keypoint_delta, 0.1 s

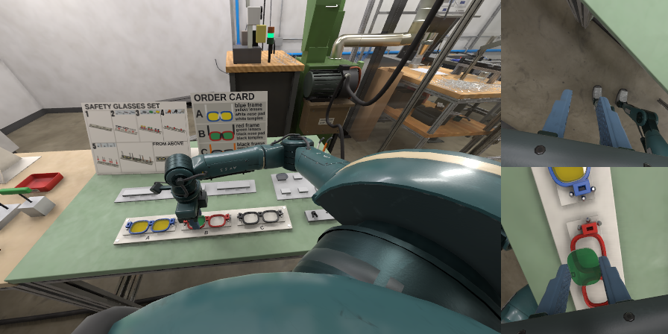R -168 472 280, -2 100 -1, -10 1 99, 37. L -525 393 43, 0 100 1, 82 0 57, 32. Base. Head -40 42. Camera 524, 0 67 74, 100 0 0

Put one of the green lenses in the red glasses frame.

R492511507499500508501500492 B500500500
